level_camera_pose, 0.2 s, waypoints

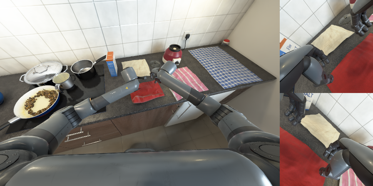R 114 565 527, 0 100 1, -36 -1 93, 35, tips 17 21 123, 26 72 125, 6 72 124, -15 73 121. L -55 559 491, 0 100 3, 11 3 -99, 35, tips 16 -21 123, 26 -72 125, 6 -72 124, -15 -73 121. Base. Head -2 55. Camera 1520, 0 82 57, 100 0 0
R529641382500600501464499593035t500500500i500500500m500500500r500500500 L486640373500600503511503401035t500500500i500500500m500500500r500500500 B500500500 E500500

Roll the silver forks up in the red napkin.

R528646381499600501466499594035i500501500 L487644370500600503513503401035
